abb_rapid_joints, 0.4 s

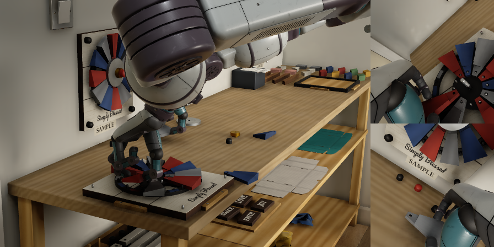R joints 96 26 -105 85 44 -49 68, 803 2 22, -2 1 -100, 97 22 -2, 18, tips 25 31 134, 26 84 135, 9 55 79. L joints 74 76 -86 127 31 -72 78, 524 390 50, -14 13 -98, -96 -28 10, 19, tips 25 -31 134, 25 -83 136, 9 -56 78. Torso joints 511. Base. Camera -402 1255 531, 65 -72 -27, -74 -67 2
T_ROB_R: MoveAbsJ [95.6,26.3,-104.5,84.9,44.1,-49.2,68.3], vmax, fine, tool0;
T_ROB_R: g_MoveTo 18.4;
T_ROB_R: Set_thumb [24.7,30.6,133.7];
T_ROB_R: Set_index [25.7,84.1,135.0];
T_ROB_R: Set_middle [8.8,54.8,79.2];
T_ROB_L: MoveAbsJ [73.7,76.0,-85.7,126.6,30.5,-72.0,77.8], vmax, fine, tool0;
T_ROB_L: g_MoveTo 18.7;
T_ROB_L: Set_thumb [24.8,-30.6,134.0];
T_ROB_L: Set_index [25.4,-83.4,135.8];
T_ROB_L: Set_middle [8.9,-56.1,78.3];
Set_torso [510.5];
Set_base [0.0,0.0,0.0];

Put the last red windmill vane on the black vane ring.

T_ROB_R: g_MoveTo 3.8;
T_ROB_R: Set_thumb [26.2,48.3,126.4];
T_ROB_R: Set_index [28.5,67.1,127.7];
T_ROB_R: Set_middle [8.8,54.8,79.1];
T_ROB_L: MoveAbsJ [73.2,75.8,-85.8,126.2,30.0,-71.7,78.1], vmax, fine, tool0;
T_ROB_L: g_MoveTo 3.6;
T_ROB_L: Set_thumb [25.7,-48.7,127.4];
T_ROB_L: Set_index [28.7,-65.8,127.5];
T_ROB_L: Set_middle [8.9,-56.1,78.2];
Set_base [0.0,0.1,0.0];
